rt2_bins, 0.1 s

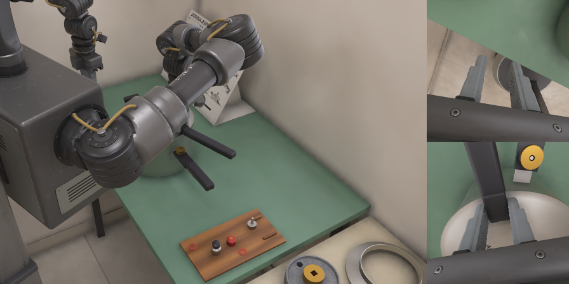R 493 -50 174, 0 0 -100, -100 0 0, 26. L 440 300 197, 0 0 -100, -7 -100 0, 28. Base. Camera -327 -790 988, 63 47 -62, 62 -78 3

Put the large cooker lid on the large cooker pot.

0 128 128 128 128 128 128 255 128 128 128 128 128 128 189 128 128 128
